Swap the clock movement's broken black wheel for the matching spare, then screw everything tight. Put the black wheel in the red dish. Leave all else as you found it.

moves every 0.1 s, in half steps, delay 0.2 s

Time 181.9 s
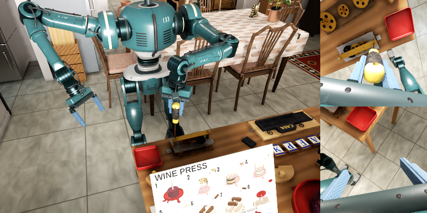C538 R423663440545586475452500412110e361566495 L515648427500600498406500535032e570597477

L501508498498402499500
L501508498498388499500
L500508497498384499500
L502508501497384500500
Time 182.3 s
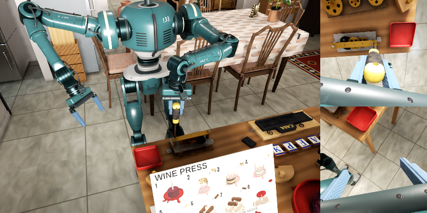C538 R423663440545586475452500412110e361566495 L515648426500600499400500491032e570596477

L503506500497384500500e503508502
L504506498499384502500
L501506496500384500500
L501506498500384500500e498502499
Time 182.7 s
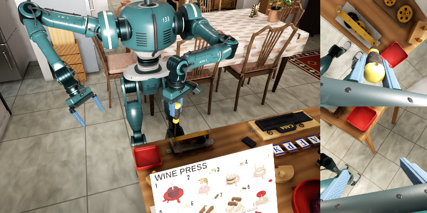C538 R423663440545586475452500412110e361566495 L514648427500600498439499421032e570598477

L501506498500382500500
L503506500499382502500
L502506501497386500500
L500506503497384500500
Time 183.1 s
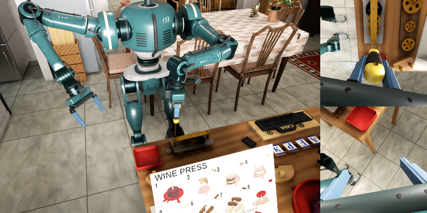C538 R423663440545586475452500412110e361566495 L515648426500600499518499402032e570599477

L500506497500384500500
L501506496502384501500e497504500
L501506498499386502500
L500506500497400500500
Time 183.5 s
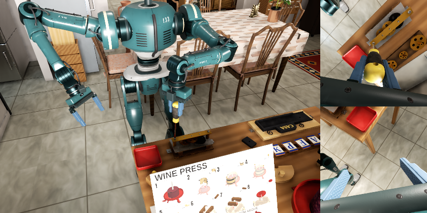C538 R423663440545586475452500412110e361566495 L514648426501600499589499455032e569601477

L501506498499414502500
L501506498499420502500
L501506498499420502500
L503506500499420502500
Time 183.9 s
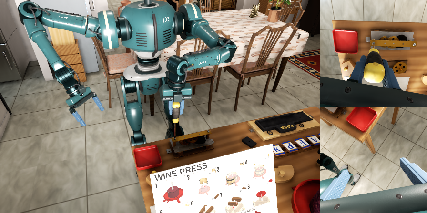C538 R423663440545586475452500412110e361566495 L515648426500600499599500515032e569602477

L501506498499422502500e500506500
L500506497500422500500
L498506499498422499500
L500506500497424500500
